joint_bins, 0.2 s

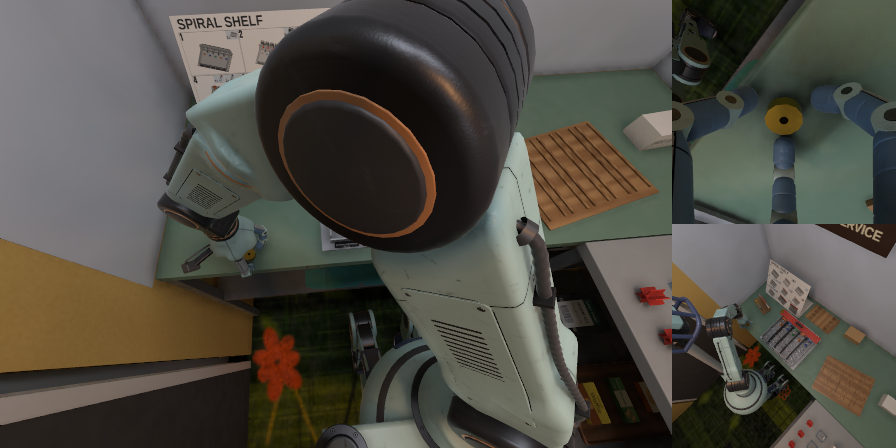R joints -54 27 107 -14 41 54, 255 389 17, 0 -1 -100, 98 19 0, 44, tips 0 -30 146, 26 15 146, -26 15 147. Torso joints 174. Base. Camera 40 205 602, 42 -4 -91, -9 -100 0

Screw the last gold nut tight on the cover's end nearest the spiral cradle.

128 129 128 128 128 128 75 128 130 128 126 127 128 130 127 128 128 128 128 128
